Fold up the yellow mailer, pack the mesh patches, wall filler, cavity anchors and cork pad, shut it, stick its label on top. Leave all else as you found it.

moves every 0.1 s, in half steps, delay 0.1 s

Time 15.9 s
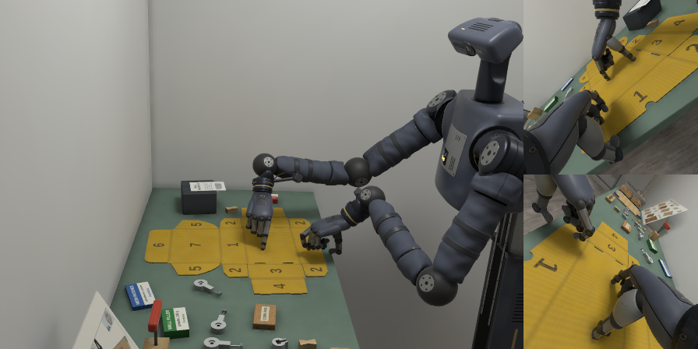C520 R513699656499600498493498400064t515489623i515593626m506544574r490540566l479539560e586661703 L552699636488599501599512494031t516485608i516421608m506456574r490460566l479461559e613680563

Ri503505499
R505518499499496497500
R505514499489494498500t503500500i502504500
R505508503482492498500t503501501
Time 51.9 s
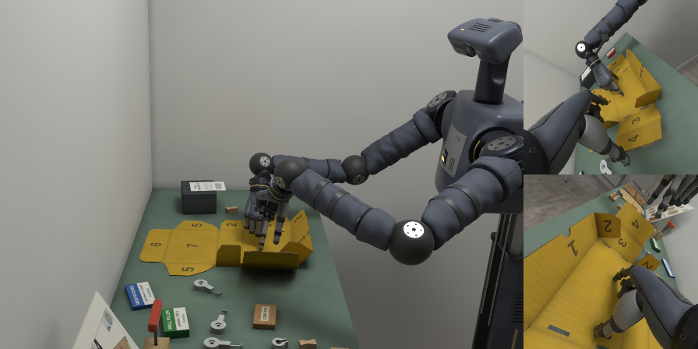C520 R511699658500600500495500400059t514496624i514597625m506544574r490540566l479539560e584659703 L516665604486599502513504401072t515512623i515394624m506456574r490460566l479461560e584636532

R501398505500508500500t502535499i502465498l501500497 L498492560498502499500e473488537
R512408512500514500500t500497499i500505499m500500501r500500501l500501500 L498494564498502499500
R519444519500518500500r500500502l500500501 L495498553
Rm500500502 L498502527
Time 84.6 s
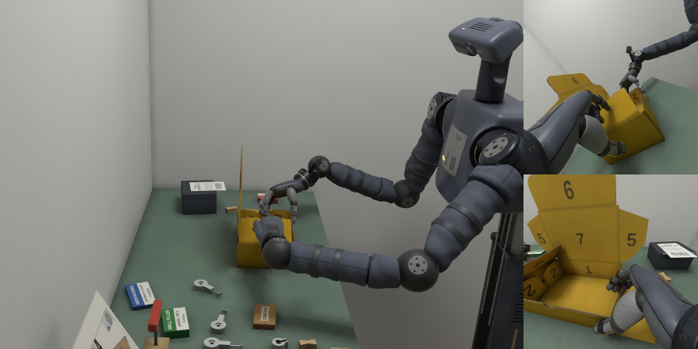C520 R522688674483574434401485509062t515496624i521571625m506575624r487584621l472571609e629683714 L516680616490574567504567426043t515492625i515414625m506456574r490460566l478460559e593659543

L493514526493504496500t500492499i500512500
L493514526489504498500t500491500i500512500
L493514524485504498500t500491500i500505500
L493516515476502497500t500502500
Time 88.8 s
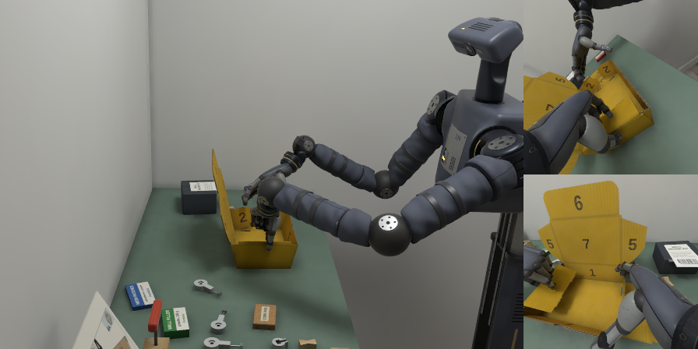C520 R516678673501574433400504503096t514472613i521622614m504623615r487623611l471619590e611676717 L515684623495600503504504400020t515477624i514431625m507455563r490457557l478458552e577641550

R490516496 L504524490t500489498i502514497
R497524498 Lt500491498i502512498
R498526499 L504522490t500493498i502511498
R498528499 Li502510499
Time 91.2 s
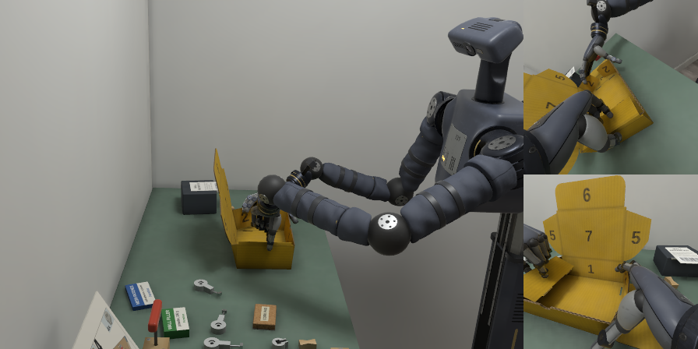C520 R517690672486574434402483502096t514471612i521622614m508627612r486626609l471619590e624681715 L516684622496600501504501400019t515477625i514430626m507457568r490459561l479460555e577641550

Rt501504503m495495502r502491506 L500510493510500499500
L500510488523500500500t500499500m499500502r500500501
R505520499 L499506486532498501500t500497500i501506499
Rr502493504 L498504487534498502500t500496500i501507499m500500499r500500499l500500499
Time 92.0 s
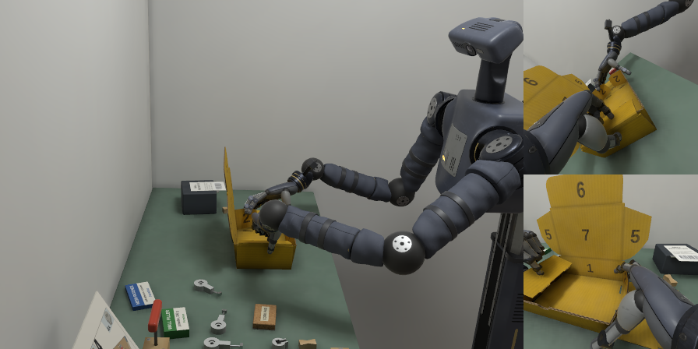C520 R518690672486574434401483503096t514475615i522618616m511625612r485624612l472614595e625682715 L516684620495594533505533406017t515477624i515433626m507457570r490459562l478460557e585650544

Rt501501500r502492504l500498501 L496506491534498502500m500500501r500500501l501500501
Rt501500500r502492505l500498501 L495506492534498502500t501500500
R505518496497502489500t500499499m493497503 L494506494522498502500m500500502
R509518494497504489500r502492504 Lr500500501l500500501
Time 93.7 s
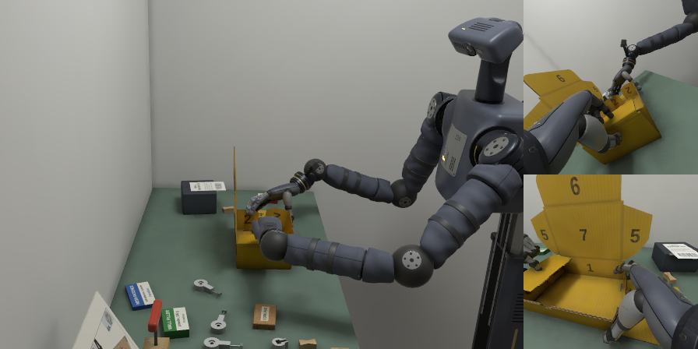C520 R520691672485574434401484505096t496492620i522616618m512623614r485621614l472612597e626682714 L516684618492581558506559419019t515478624i515432625m506457573r490459565l479460558e591657545

Rm496498501
hold
R498514499498500492500
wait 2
R497516493498508492500
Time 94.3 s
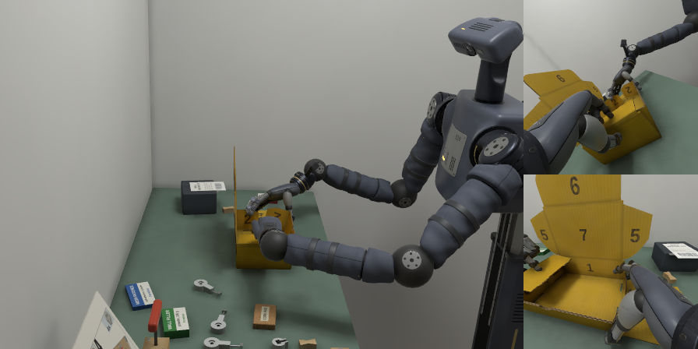C520 R520691672485574434401484505096t494490619i523616617m513623614r485621614l472612597e627682714 L516684618492581558506559419019t515478624i515432625m506457573r490459565l479460558e591657545

R497516486498516492500
R497518482498520492500m497499501
R498518480498520492500t503501501e512510465
R498518485498514492500e505506480
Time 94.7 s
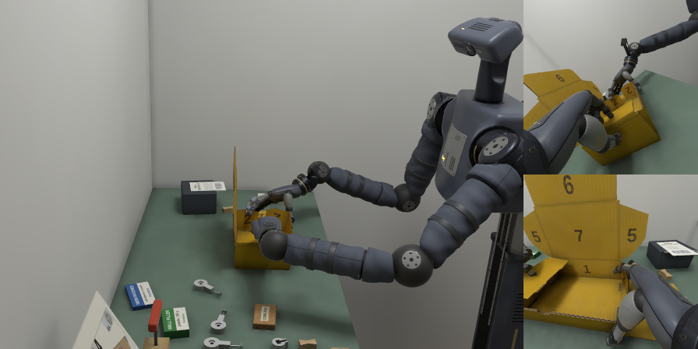C520 R519691670477573436403484516096t491490618i523616617m514623614r485622614l472612597e628684710 L515684619492581558506559419019t515479624i515432625m506457573r490459565l479460558e591657545

Rt504500501r501493503
hold
Rt504499501m498500500
Rt501493498i498497502m494497504r501497503l497498502
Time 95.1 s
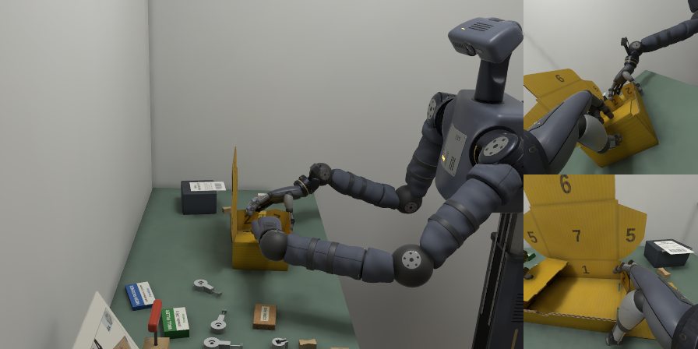C520 R519691669475574437403484520096t492490618i524616617m514623614r485622614l472611597e629685708 L515684619492581558506559419020t514479624i515432625m506457573r490459565l479460558e590657545

Rt502499501r502496503l499496503
Ri498496503l500495503
Rt502504503i498496503l501496502
Rt502503502i498496502m496498502r501495503l500498501
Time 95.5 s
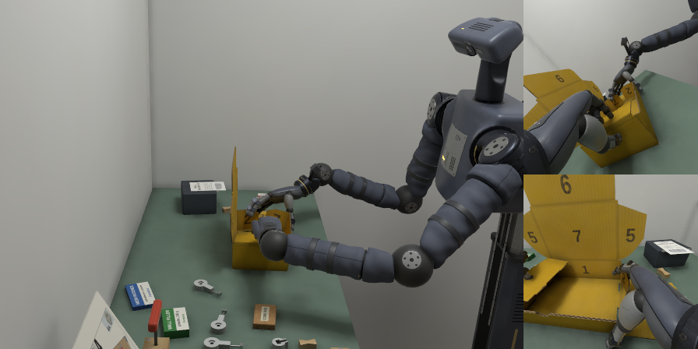C520 R519691669474573437403483520096t491487617i523612620m515623616r486622614l471607601e630685708 L515684618492581558506559419020t514479624i515432625m506457573r490459565l479460558e591657545

Ri499496502l501497502
Rt503501501i500496502m495498502
hold
hold
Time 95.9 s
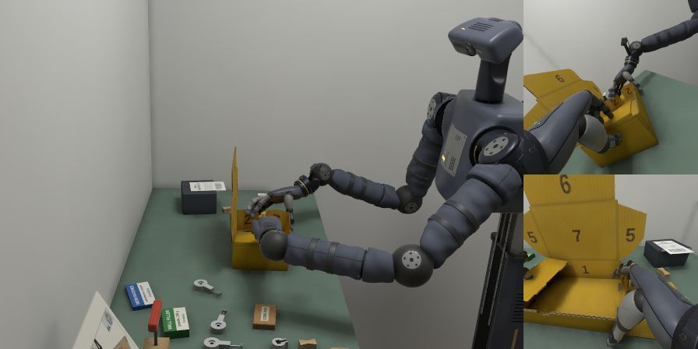C520 R519691669475573437403484520096t490489618i521608623m516623616r486621615l472604602e630685708 L515684619492581558506559419020t514479624i515432625m506457573r490459565l479460558e591657545

hold
R495510497498490492500t525494503i500502499m488491505r501489505l500504498
R492502502499482490500
R489502507499484490500m488491505
R489506507m490493504
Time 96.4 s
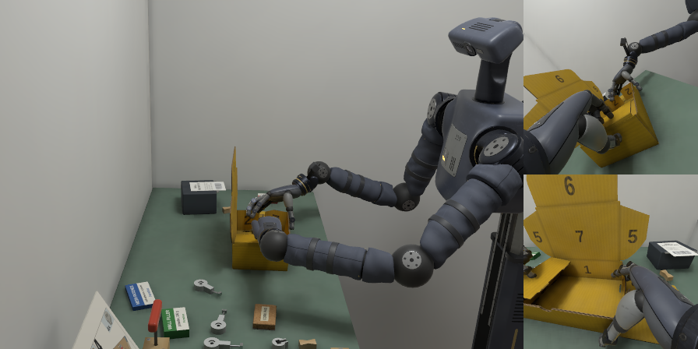C520 R518690670479574436402484514096t508484620i522607623m514619618r485616618l472606601e627683711 L515684618492581558506559419020t514479624i515432625m506457573r490459565l479460558e591657545

R490510505m491493504
R492510505m492493504r503496501
R493512503498498492500i499502499m492495502r503496501l500499500
Rt500508503i499498501m492496501r503494502l500498502
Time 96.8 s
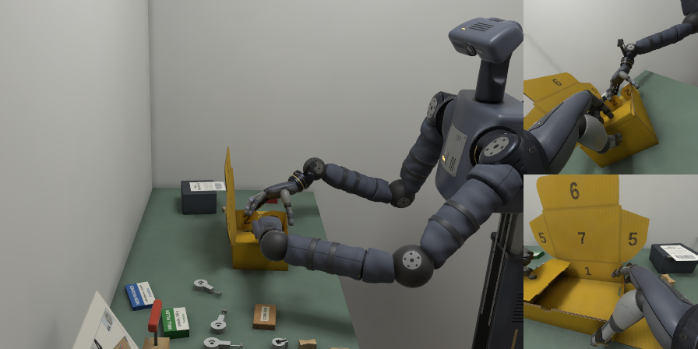C520 R517689671481574435402484510096t515482620i522607623m512616621r484613620l472607601e624682713 L516684618492581558506559419020t515479624i515432625m506457573r490459565l479460558e591657545

hold
Rt500508502
Ri499499500m492496501r503494502l500499501
hold
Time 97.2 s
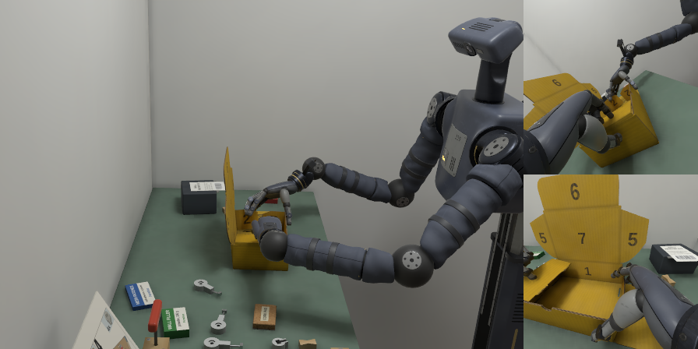C520 R517689671482574435402484510096t515487622i522606624m512615620r484612620l472605602e624682713 L516684618492581558505559419020t515479624i515432625m506457573r490459565l479460558e591657545

R499516502t500503501i499499500
R503518502t500504501
R507522500t500505502i500499501m492497502
Rt499509503i500496502m492494503r503492502l500498501
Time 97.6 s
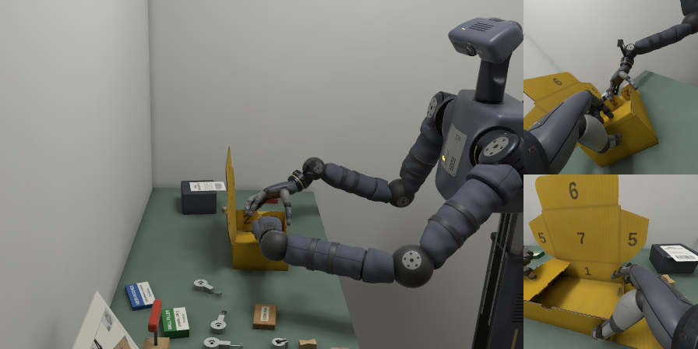C520 R517689671482574435402484510096t516490623i521604624m512614620r484611620l472604603e625682714 L516684618492581558505559419019t515479624i515432625m506457573r490459565l479460558e591657545

R503520499t499507502
R500518500t499508503i499493502m492490505r503487502l500495503
Rt499504501i500496501
Rt500502501i500499500m492493503
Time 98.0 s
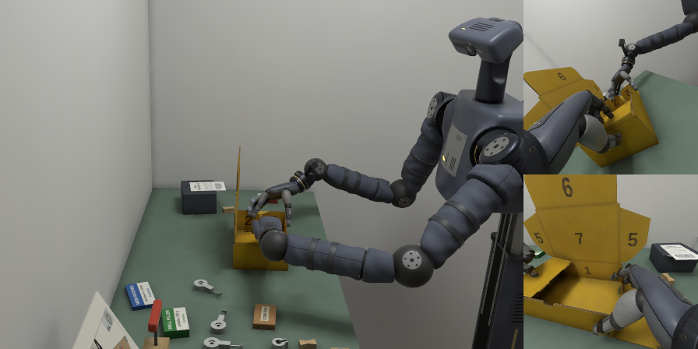C520 R518689671481574435402484510095t516495625i521600626m512610622r484608620l472601604e626682714 L516684618492581558505559419020t515479624i515432625m506457573r490459565l479460558e591657545

Rt500501500m492494502 L495504504494500499500
Rt500501500i500502499r503492501 L491508506482502498500
Rm492495502 L488510509471504498500
Rt500500501i500502500 L487512511466506498500
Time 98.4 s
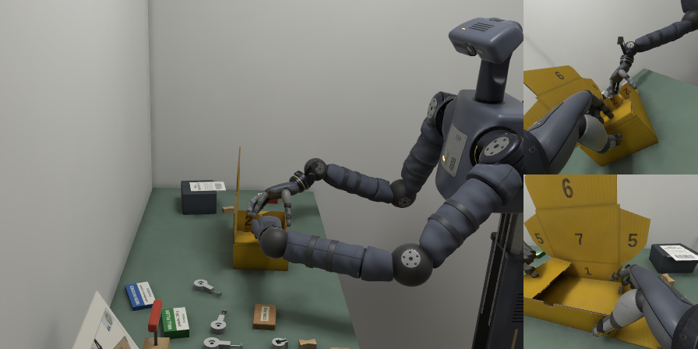C520 R518689671481574435402483510096t515493624i521598626m512609624r484605620l472598606e626682714 L515684619493584554505554416019t515479624i515433625m506457573r490459565l479460558e589656545

L487512511466504498500
L490512508466502498500
Rt500501500 L493512507466500498500
L494514506466500498500
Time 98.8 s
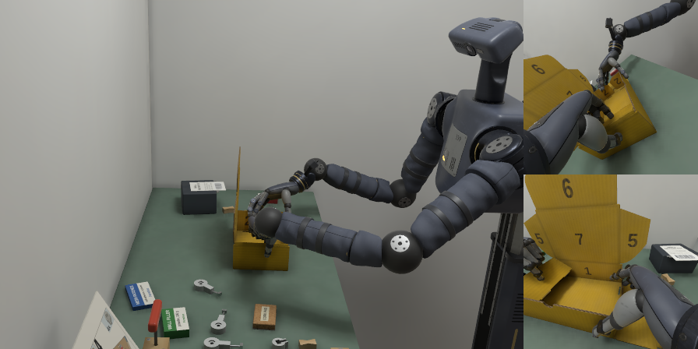C520 R518689671481574435402483510096t515491624i521600626m512609624r485605620l472598606e626682714 L514686620495595532503532405018t516478624i515433625m506457573r490459565l479460558e583649547

L497514505466500498500e475466510
Rm492496501 L497512505466500498500t499500500
L497510505471500498500
L496508502t500499500i500496500m500499501r500500501l500500501
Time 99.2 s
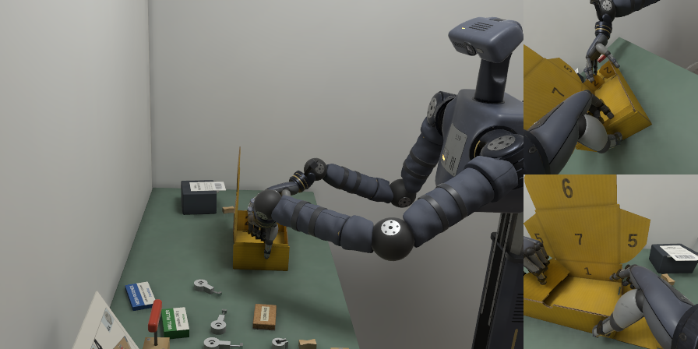C520 R518689671481574435402483510096t515492624i521600626m512609624r484604620l472598606e626682714 L514688620496600507503507400018t516478624i515433625m506457573r490459565l479460558e578643549

L496506500496500500500t500499500
Li500496501
hold
hold
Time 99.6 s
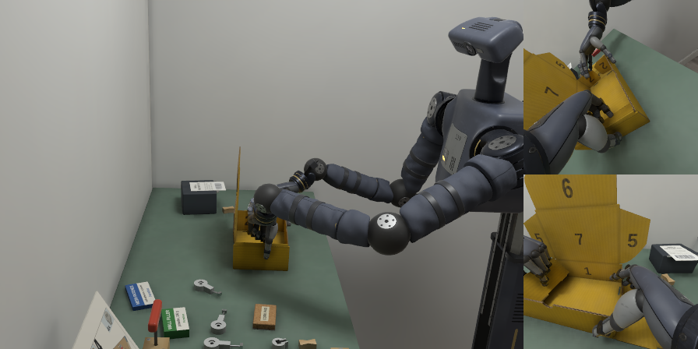C520 R518689671481574435402483510096t515492624i521600626m512609624r484604620l472598606e626682714 L514689619496600500503500400019t515477624i515429625m506456574r490459566l479460559e577641551

R497502501500500500500 Li499500500
hold
Li499501500
L498500499t500499500
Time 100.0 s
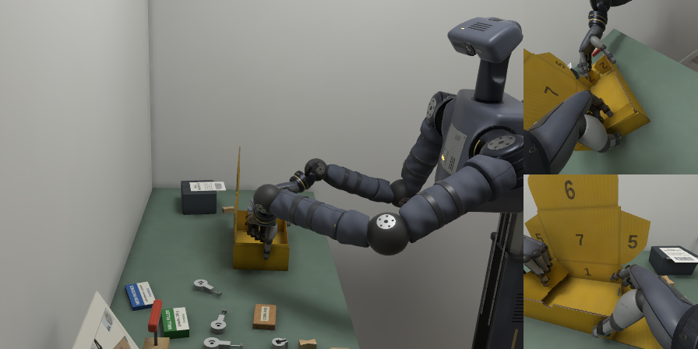C520 R517689671479574436402481509096t515491624i521600626m510607624r484602621l472598606e626682714 L513689620496600500503500400020t515477624i515428626m506456574r490459566l479460559e577641551

hold
Li500502499
L497500501i500503499
Lt499498500
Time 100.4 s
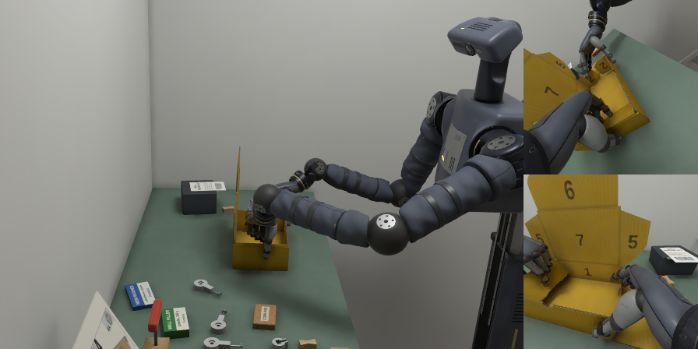C520 R517689671480574436402482509096t515491624i521600626m510607625r484602621l472598606e626682714 L513689620496600500503500400020t515477625i515428626m506456574r490459566l479460559e577641551

L499500502
R499506502 Li501503499
Lt500497499
Li500504499
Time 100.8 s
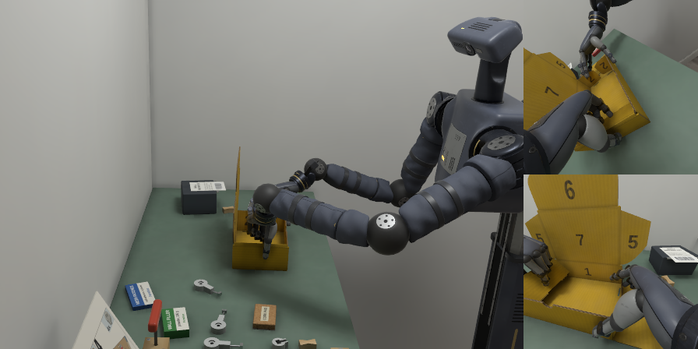C520 R517689671480574435402482510096t515491624i521600626m510607625r484602621l472598606e626682714 L513689620496600500503500400020t514477625i515429625m506456574r490459566l479460559e577641551

Li500504500
hold
L500500500
L503500499t501496500
hold
